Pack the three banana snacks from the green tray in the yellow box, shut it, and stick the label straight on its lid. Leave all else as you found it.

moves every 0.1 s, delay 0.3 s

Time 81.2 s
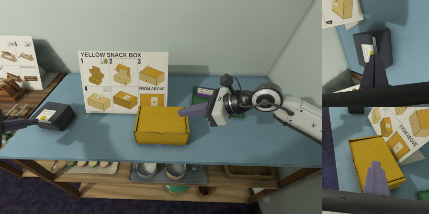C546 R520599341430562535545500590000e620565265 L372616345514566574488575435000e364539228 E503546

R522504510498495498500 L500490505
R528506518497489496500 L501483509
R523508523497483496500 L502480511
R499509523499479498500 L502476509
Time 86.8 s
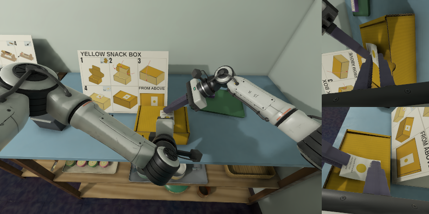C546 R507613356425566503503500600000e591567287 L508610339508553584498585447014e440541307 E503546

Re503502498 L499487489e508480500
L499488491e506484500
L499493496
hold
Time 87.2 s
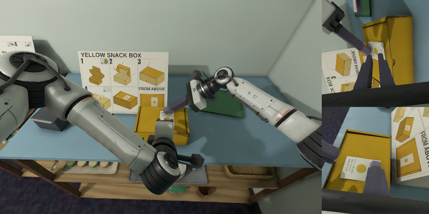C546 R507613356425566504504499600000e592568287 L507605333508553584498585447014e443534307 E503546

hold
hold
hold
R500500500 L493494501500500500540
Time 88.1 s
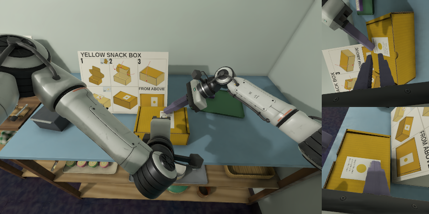C546 R507612355425566503504499600000e593567286 L503599332508553584497585447014e437527306 E503546

R500508492 L477472504
R500511498 L484480503
R500508500 L492490502
R500504500
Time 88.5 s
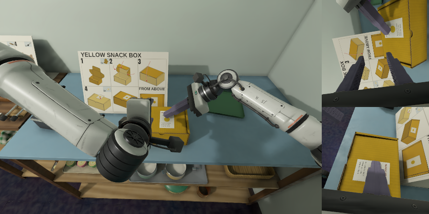C546 R506612348426567503504499600000e598569283 L490583334508553584497585447054e419515301 E503546

R501499500499500499500
R501494498
R500491492 L500500500
R499493485
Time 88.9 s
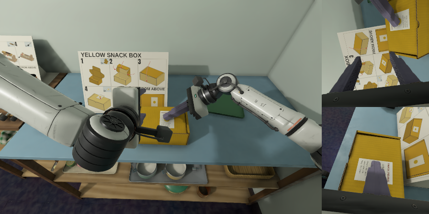C546 R506614348425566503503499600000e597569283 L487579335508553584497585447069e416514300 E503546

R499500482
R500505485
R500509492
R500511497
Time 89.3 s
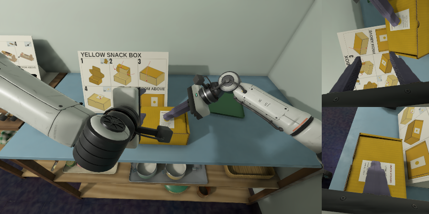C546 R506611343426567503503500600000e601569281 L487579334508553584497585447069e416514300 E503546

R499507500
R500502500
R502493500
R505482499500500499540
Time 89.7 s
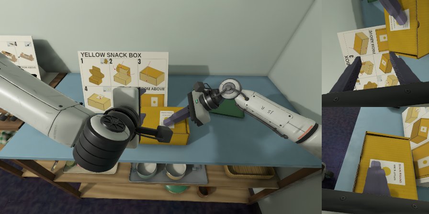C546 R506614340426567503503500600000e602571279 L487579335508553584497585447069e416514300 E503546

R514469496500500500540
R525464491500500500540
R531463490500500500540
R530466490500499500540
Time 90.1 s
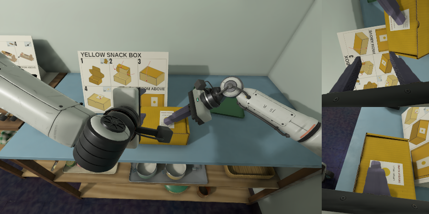C546 R508609340426567503503500600000e605567279 L487579334508553584497585447069e416514300 E503546

R523473492499499500526
R516481495
R508491497
hold
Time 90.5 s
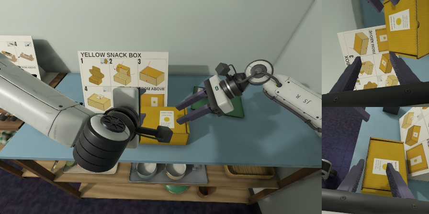C546 R520594336426567503503499600070e615561274 L487579334508553584497585447069e416514300 E503546

R500500500
hold
hold
hold
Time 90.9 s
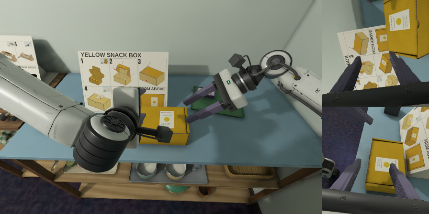C546 R523590335426567502503500600070e616560273 L487579334508553584497585447069e416514300 E503546

hold
hold
hold
hold
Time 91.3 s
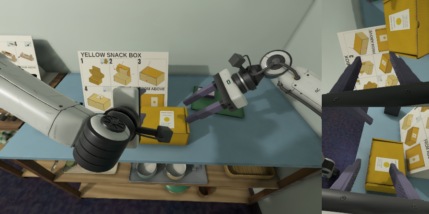C546 R523590335426567502503500600070e616560273 L487579334508553584497585447069e416514300 E503546

hold
hold
hold
hold
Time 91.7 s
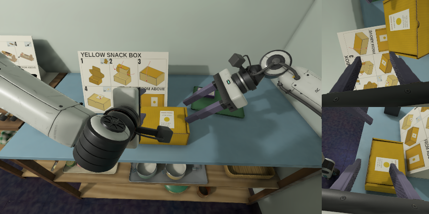C546 R523590335426567502503500600070e616560273 L487579334508553584497585447069e416514300 E503546

done
